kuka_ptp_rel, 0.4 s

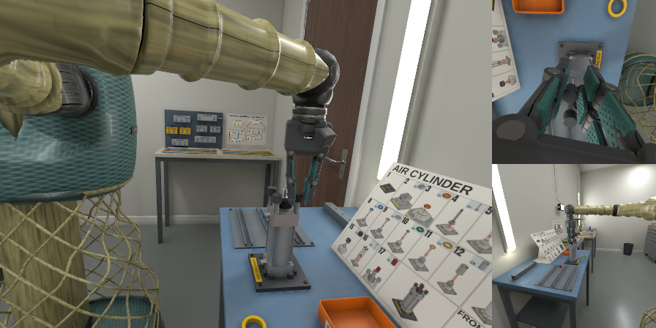R joints 103 73 80 111 94 91 143, 656 -445 220, 0 0 -100, -96 27 0, 20. Torso joints 710. Base. Camera 471 -862 376, 16 96 -22, 99 -15 6

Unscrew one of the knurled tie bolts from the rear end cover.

PTP_REL {A1 0.15, A2 -1.47, A3 0.00, A4 -1.72, A5 0.29, A6 0.17, A7 -43.71}
GRIP(11.9)
SET_torso({t1 -3.7})
